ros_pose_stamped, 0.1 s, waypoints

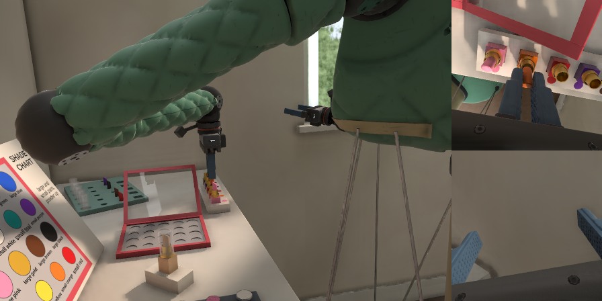R 510 -449 1004, 99 -2 17, -2 -100 1, 110. L 529 77 874, 0 1 -100, 71 -70 -1, 11. Base. Camera -110 883 1155, 57 -79 -20, -82 -58 -5
right_pose: {position: {x: 0.5098, y: -0.4486, z: 1.0039}, orientation: {x: 0.644, y: -0.002, z: 0.765, w: 0.012}}
right_gripper: {position: 0.1100}
left_pose: {position: {x: 0.5289, y: 0.0766, z: 0.8736}, orientation: {x: -0.922, y: -0.387, z: 0.000, w: 0.003}}
left_gripper: {position: 0.0112}
base: {forward: 0.0000, left: 0.0000, turn_left: 0.000}

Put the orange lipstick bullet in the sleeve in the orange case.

right_pose: {position: {x: 0.5103, y: -0.4491, z: 1.0034}, orientation: {x: 0.649, y: -0.002, z: 0.760, w: 0.012}}
left_pose: {position: {x: 0.5287, y: 0.0760, z: 0.8594}, orientation: {x: -0.922, y: -0.387, z: 0.000, w: -0.001}}
left_gripper: {position: 0.0082}
base: {forward: 0.0001, left: 0.0001, turn_left: -0.001}
